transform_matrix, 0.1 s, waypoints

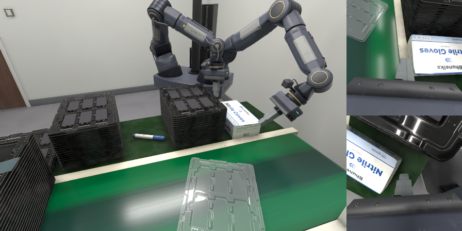R 267 246 840, 18 12 -98, -24 -96 -16, 0. L 429 483 838, 33 -62 -72, -82 -56 11, 0. Camera 1129 506 1240, -74 -44 -51, -49 87 -3
right matrix: 0.953 -0.244 0.180 0.267 -0.267 -0.956 0.120 0.246 0.143 -0.163 -0.976 0.840; gripper: 0.000
left matrix: 0.467 -0.820 0.331 0.429 -0.551 -0.563 -0.615 0.483 0.691 0.105 -0.715 0.838; gripper: 0.000

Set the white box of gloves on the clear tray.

right matrix: 0.952 -0.248 0.182 0.270 -0.272 -0.955 0.120 0.249 0.143 -0.164 -0.976 0.820
left matrix: 0.478 -0.812 0.335 0.427 -0.543 -0.573 -0.614 0.480 0.690 0.112 -0.715 0.817
